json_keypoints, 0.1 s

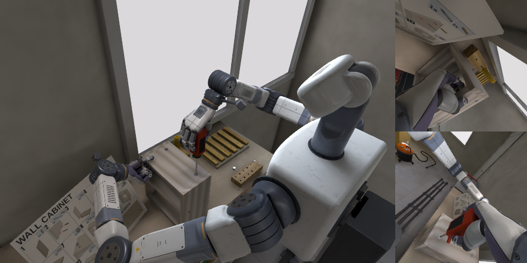R 406 65 413, -1 6 -100, 1 100 6, 36, tips 15 18 124, 21 69 125, 5 70 125, -12 62 121, -28 88 110. L 582 143 250, 1 -100 6, 0 6 100, 10, tips 15 -33 124, 24 -58 125, 6 -58 125, -10 -43 56, -22 -42 51. Base. Camera -71 545 1031, 54 -55 -64, -69 -73 4
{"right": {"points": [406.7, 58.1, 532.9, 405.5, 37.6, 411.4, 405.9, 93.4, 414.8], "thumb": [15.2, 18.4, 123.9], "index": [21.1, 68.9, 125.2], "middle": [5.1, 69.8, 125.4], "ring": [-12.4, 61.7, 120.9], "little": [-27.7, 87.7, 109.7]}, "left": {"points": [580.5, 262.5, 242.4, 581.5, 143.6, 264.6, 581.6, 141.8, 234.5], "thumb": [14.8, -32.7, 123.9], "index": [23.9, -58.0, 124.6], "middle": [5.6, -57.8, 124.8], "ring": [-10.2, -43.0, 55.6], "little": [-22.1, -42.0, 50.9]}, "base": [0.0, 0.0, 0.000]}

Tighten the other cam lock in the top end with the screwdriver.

{"right": {"points": [407.8, 59.3, 531.9, 406.4, 46.1, 410.9, 406.7, 87.1, 413.4], "thumb": [17.9, 52.1, 113.8], "index": [20.1, 46.4, 117.3], "middle": [5.1, 54.2, 119.5], "ring": [-12.1, 61.1, 120.5], "little": [-27.6, 88.7, 109.7]}, "left": {"points": [580.0, 264.5, 233.4, 581.2, 145.2, 249.3, 581.1, 144.2, 229.4], "thumb": [18.2, -71.7, 103.1], "index": [22.4, -49.9, 121.6], "middle": [5.7, -47.9, 120.2], "ring": [-10.6, -42.5, 56.1], "little": [-21.7, -42.0, 50.9]}, "base": [0.0, 0.2, 0.000]}
